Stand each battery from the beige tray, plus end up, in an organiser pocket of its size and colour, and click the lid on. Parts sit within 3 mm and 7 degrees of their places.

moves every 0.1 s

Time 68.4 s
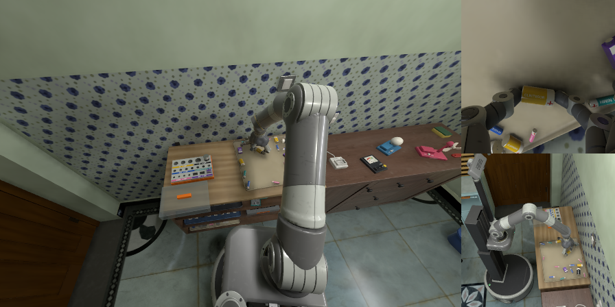C551 R546694414512598517419500559049t500463676i530613666m500534678r470613666e547557332

Rt500497500m500503500
Rt500496500m500504500
Rt500497500
hold
hold
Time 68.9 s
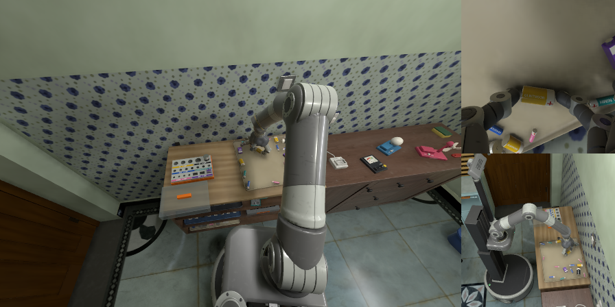C551 R546694414512598517419500559056t500459676i530613666m500538678r470613666e547557332

R500494500
R500483500
R500479500499495500500i500505496r500505496
R500484501498488501500i500509494r500508494
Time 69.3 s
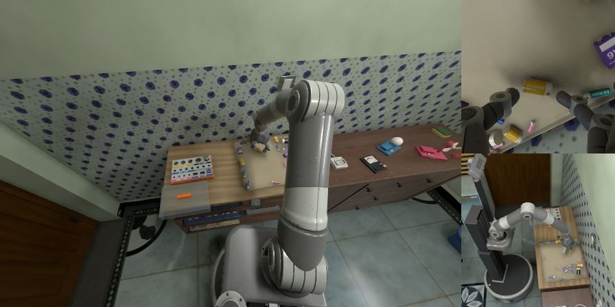C551 R546688414511598517416500554056t500459676i530615664m500538678r470616664e548554330

R501492502498484501500t500509500i500511491m500491500r500511492
R501496502498482501500t500512500i500507494m500487500
R499497501498482501500t500512500
R499498501497482501500t500504499i500503497m500495498r500499500
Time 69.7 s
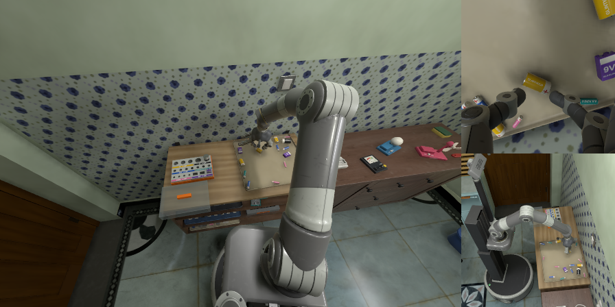C551 R546686414506599516406500533036t500469676i530620661m500528678r470624658e555554329

R500499501497482501500t500503500i500504496m500498500r500501499
R500499501497482501500t500503499i500504496m500495499r500501499
R499499501497482501500t500506499i500501499m500490498r500500499
R499498502498482501500t500501500i500505496m500498500r500503497
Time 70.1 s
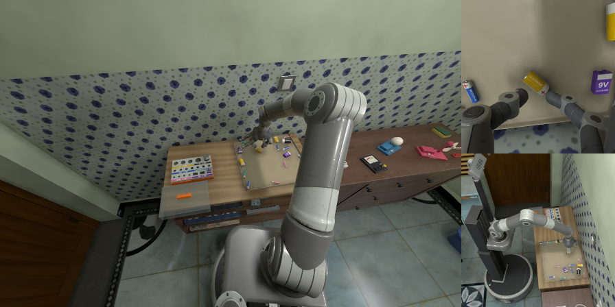C551 R545685415500599512400500502023t500473675i530619662m500520677r470619662e561556330

R499499502498483500500i500503497m500503501r500505496
R500499501497483500500i500505496r500505496
R499498502497482500500i500505496r500505496
R499499502497482499500m500502500
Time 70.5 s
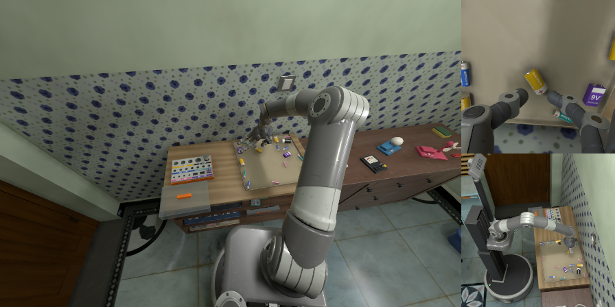C551 R545684416498600508403500474029t500473675i530623659m500524678r470624658e565559331

R499499501498482499500r500501499
R498499501498482499500
R499498502498482499500
R499499501497483499500
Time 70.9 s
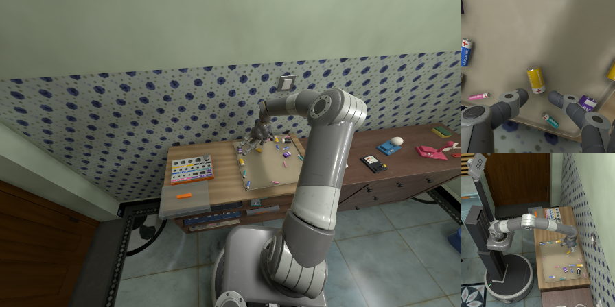C551 R544684416498600504414500449030t500473675i530625657m500525678r470625657e567562332

R499499501497483498500
R499499501498483498500
R499502501499486499500
R500508501499491499500
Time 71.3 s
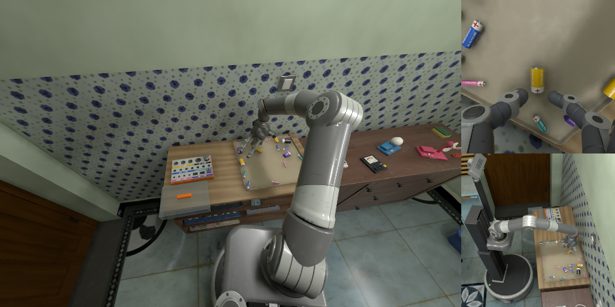C551 R544685416500600500428500430030t500473675i530625657m500525678r470625657e567564334

R500510501
R499505500500499500500
hold
hold
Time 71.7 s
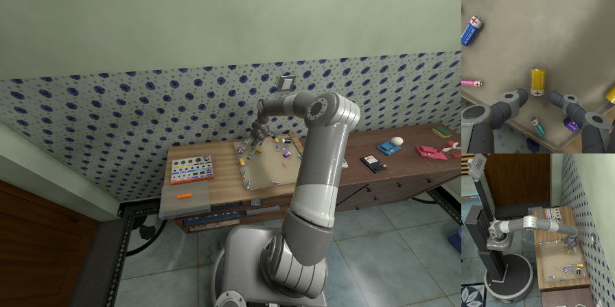C551 R544687417500600500430500429030t500473675i530625657m500525678r470625657e567566335

hold
R499508501
R499515501500499500500
R500515501
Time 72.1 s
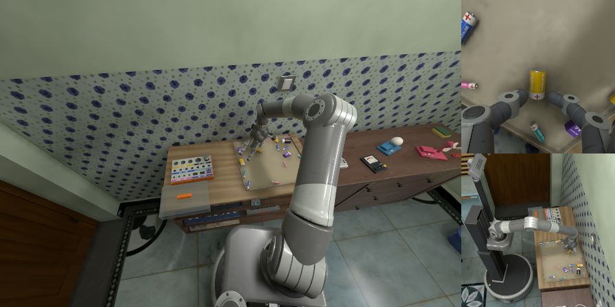C551 R544691417500600500431500428030t500473675i530625657m500525678r470625657e567568336

R500510501
R500508500
R500507500
R500504500e504503501
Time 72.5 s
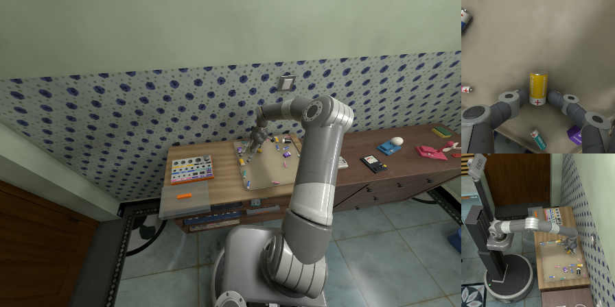C551 R544694417500600500431500428030t500473675i530625657m500525678r470625657e567570338

hold
hold
Rt500503500m500496500
Rt500504500
Rm500496500
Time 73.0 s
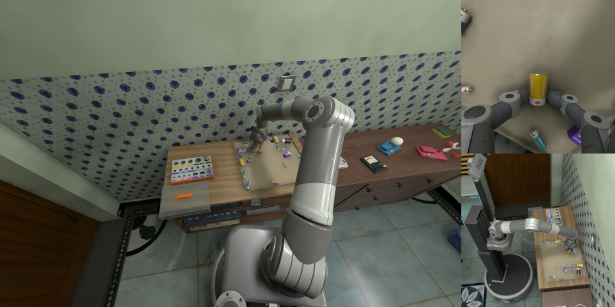C551 R544695417500600500431500428025t500474675i530625657m500523678r470625657e568571338

Rt500504500m500496500
Rt500499500m500499500
Rt500501500i500497502m500498499r500498502
Ri500496503r500496503
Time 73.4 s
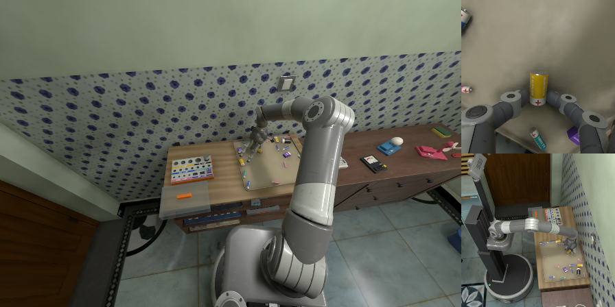C551 R544694417500600500431500428024t500475676i530624658m500522678r470625657e568571338

R501497500i500495504m500497499
R501493499r500497502
R501490499i500497503r500497503
R500489499m500498500
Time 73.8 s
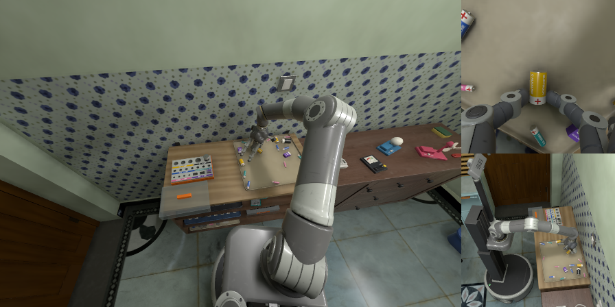C551 R544692417500600500431500428023t500475676i530619661m500521678r470620661e568569337

R501490499501500501500r500497502
R503492497502500502500t500502499r500501499
R506494495506500506500r500501499
R507496494510500511500r500499500
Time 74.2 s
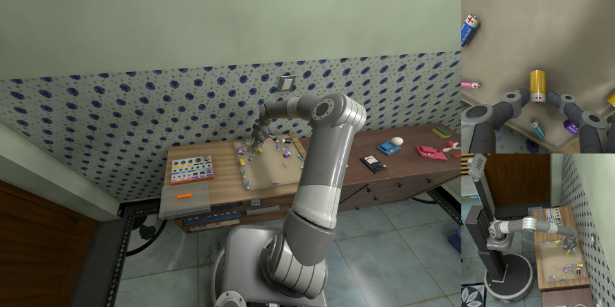C551 R545688416496600505431500428023t500476676i530618663m500522678r470619662e572565333

R508498493512500513500
R508499493512500513500
R506500493512500513500
R506500493511500512500
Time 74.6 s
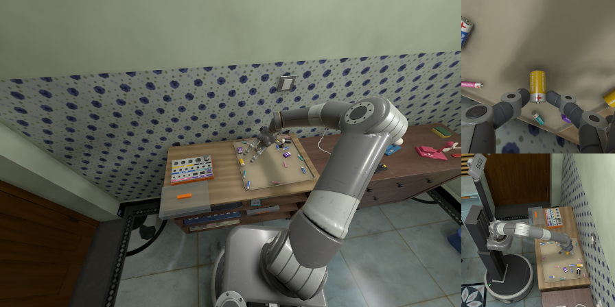C551 R547688413477595522430500428023t500476675i530618663m500522678r470617663e588563322

R507501493502500503500
R506501495493500493500
R502501497488499488500
R502502497486500487500
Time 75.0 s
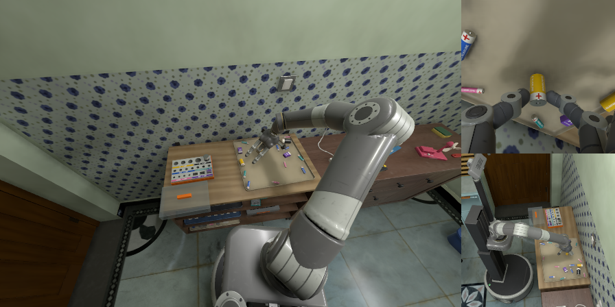C551 R550688411482597517431500428023t500476675i530618663m500522678r470617663e586562323

R503501498486500486500
R501501499487500486500
R499500500492500491500
hold
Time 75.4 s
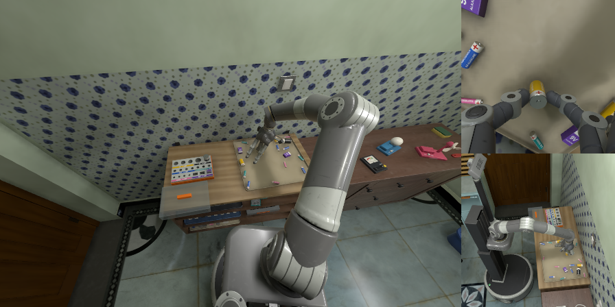C551 R551688409499600500431499428023t500476675i530618663m500522678r470617663e574563330

hold
R500500500500500499500
hold
R499500500t500503500m500495498
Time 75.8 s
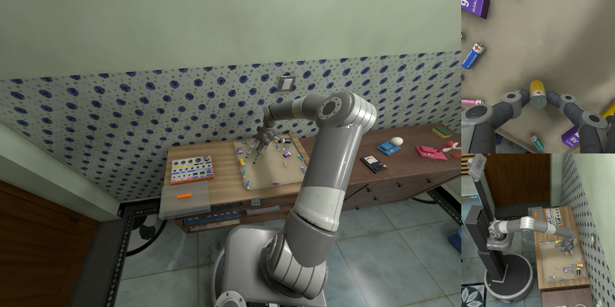C551 R551688410500600500431500428023t500476675i530618663m500522678r470617663e572563331

Ri500498502m500493498r500498502
R500498500t500504499i500496503r500496503
R499485499500501500500r500495504
R495472498500502500500r500494504
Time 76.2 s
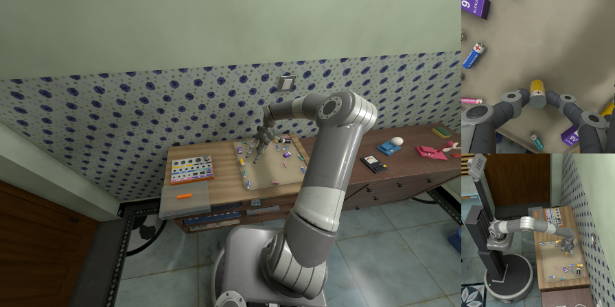C551 R551686409500600500430500428022t500476676i530614665m500521678r470614665e572561330

R479470496499505500500i500497502r500494504
R461476494498508499500i500496503r500494504
R450483493498510499500
R447487491498511499500
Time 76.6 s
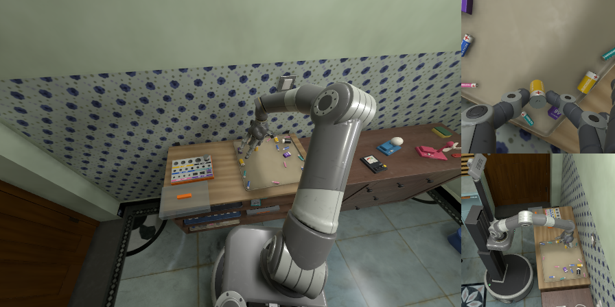C551 R536675407501600498423500436022t500476676i530611668m500521678r470607670e564555328

R449490490498511499500
R449491492498511499500
R448492491497512499500
R448492491497512500500
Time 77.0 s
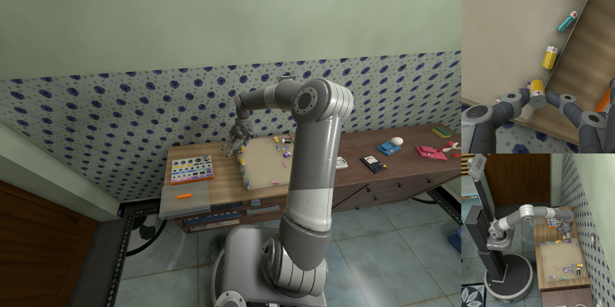C551 R514671403502600495413499451022t500476676i530610669m500521678r470606671e551554329

R448493491498511500500
R448494491498511500500
R447496491498511500500
R448496491498511500500
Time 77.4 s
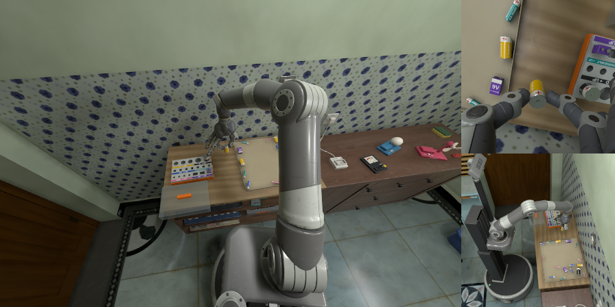C551 R490668399501600491405498467022t500476676i530610669m500521678r470606671e538556331

R448497491498511500500
R449498491498511500500
R449500491498511501500
R448500491498511501500e475515506
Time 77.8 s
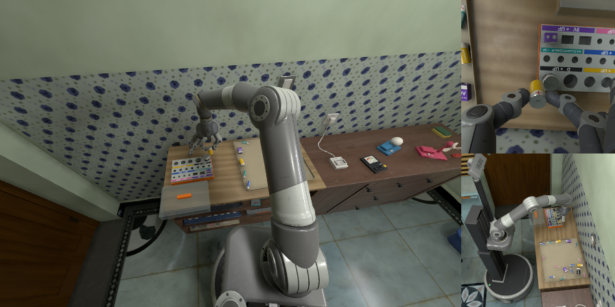C551 R467668395500599488401498485022t500476676i530610669m500521678r470606671e526560333

R449500491498512501500
R449501491498512501500
R451506491498510501500
R458513493498509501500
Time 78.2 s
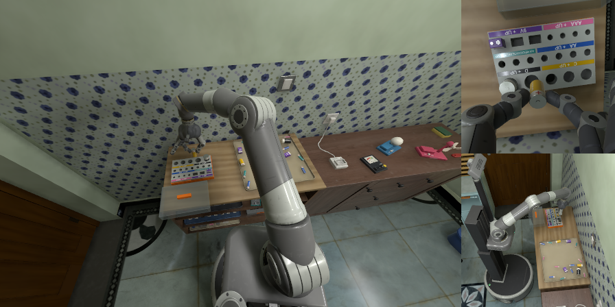C551 R447668391497599485400497500022t500476676i530610669m500521678r470606671e513568336

R475518496
R492519499500502501500
R501512500
hold
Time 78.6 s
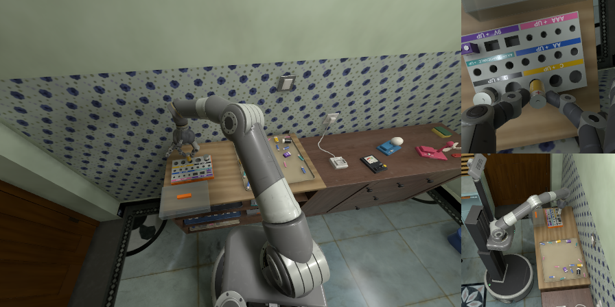C551 R438676389496599484400497508022t500476676i530610669m500521678r470606671e508573337

hold
R500499500
R500500500
R500503500502500500500t500503499i500501499m500495498
